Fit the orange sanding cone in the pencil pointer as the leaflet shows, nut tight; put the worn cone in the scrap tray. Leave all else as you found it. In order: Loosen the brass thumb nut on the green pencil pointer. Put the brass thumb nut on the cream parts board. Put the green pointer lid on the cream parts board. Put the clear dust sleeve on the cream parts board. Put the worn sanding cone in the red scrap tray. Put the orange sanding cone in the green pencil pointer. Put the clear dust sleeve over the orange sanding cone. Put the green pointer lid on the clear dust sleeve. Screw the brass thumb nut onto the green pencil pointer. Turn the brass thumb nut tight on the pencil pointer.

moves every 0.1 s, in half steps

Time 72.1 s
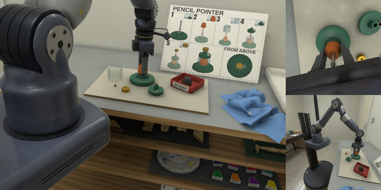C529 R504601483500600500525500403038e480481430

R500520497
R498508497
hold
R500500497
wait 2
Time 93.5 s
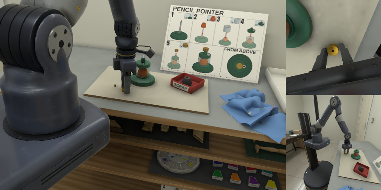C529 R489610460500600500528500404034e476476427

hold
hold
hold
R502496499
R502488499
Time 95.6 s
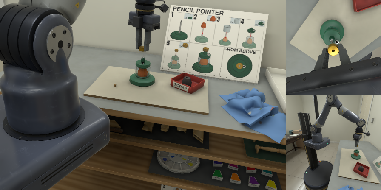C529 R503577481500600499576499435027e476469419

R511528515503486500500
R502520503502492499500
hold
hold
hold
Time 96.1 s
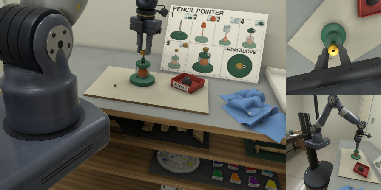C529 R504581483500600500580500440027e477472422

R499500496
R499502496
R499504496
R499506496
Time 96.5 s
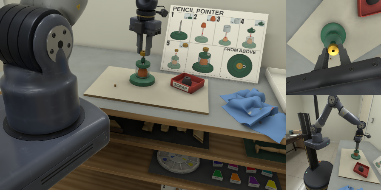C529 R504582483500600500580500440027e477472422

R499508498
R499508498
hold
R500500497
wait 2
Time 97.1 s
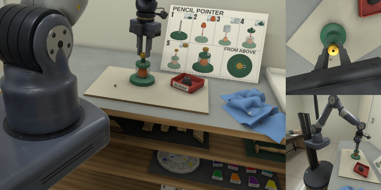C529 R504584483500600500580500440027e477473423

R500500497500546500500
R500500497500592500500
R500500497500608500500
R500500497500612500500
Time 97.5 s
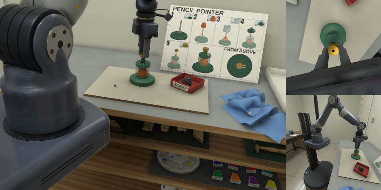C529 R504584483500600500547500412027e478473423

R500500497500610500500
R499500496500612500500
R499500496499610498500
R499500496499608498500
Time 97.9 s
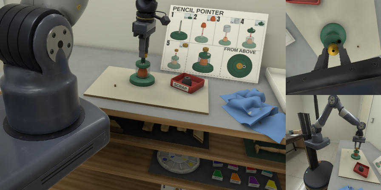C529 R504584483500600500465500406027e478473423

R499500496500610500500
R499500496500612500500
R499500496497610500500
R499500496497612500500
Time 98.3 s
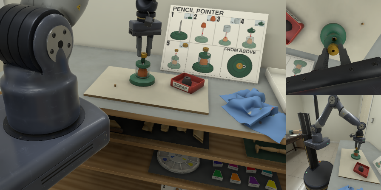C529 R504584483500600500404500471027e478473423

R499500496500612500500
R499500496500610500500
R498500494499610498500
R498500494499610498500
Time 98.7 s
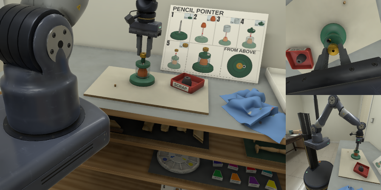C529 R504584483500600500410500543027e478473423

R498500494498610501500
R498500494498610501500
R496500495497610500500
R496500495497610500500
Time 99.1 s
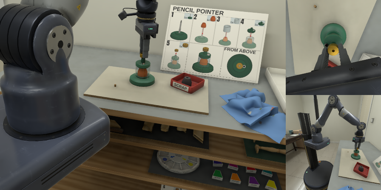C529 R504584483500600500481500598027e478473423

R498500497498610501500
R498500497498612501500
R498500497497610500500
R498500497498608501500
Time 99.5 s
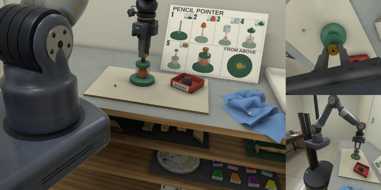C529 R504584483500600500560500580027e478473423

R498500497498608501500
R498500497498610501500
R498500497500610500500
R498500497500604500500
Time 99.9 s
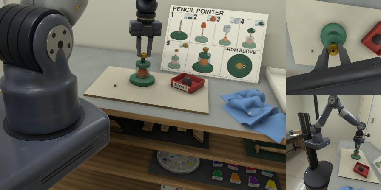C529 R504584483500600501599500510027e478473423

R498500497498566501500
hold
hold
R499500498500500500500
hold
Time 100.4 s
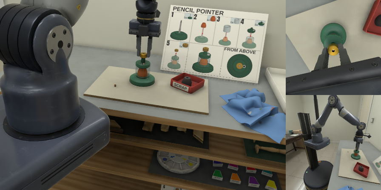C529 R504584483500600500598500481027e478473423

hold
R499500498500498500510
hold
hold
R500498497500500500500
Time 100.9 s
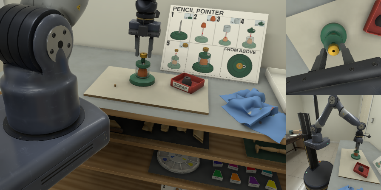C529 R504584483500600500598500481037e478473423

R500498497500492500500
R500498497500454500500
R500498500501412502500
R500498500501394502500
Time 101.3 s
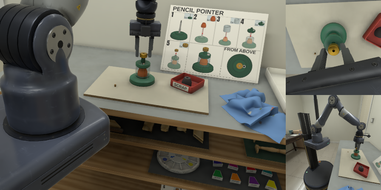C529 R504584483500600500599500515037e478473423

R500498497500390500500
R500498497500392500500
R500498497501392502500
R500498497501390502500
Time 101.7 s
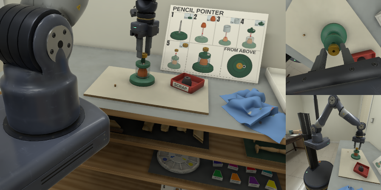C529 R504584483500600500556500583037e478473423

R500498497501388502500
R499498498500390500500
R500500500500390500500
R500500500501390502500
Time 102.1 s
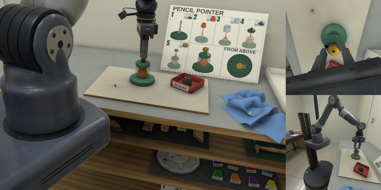C529 R504584483500600500476500597037e478473423

R500498497501390502500
R500498497500392500500
R500498497500390500500
R500498497501388502500
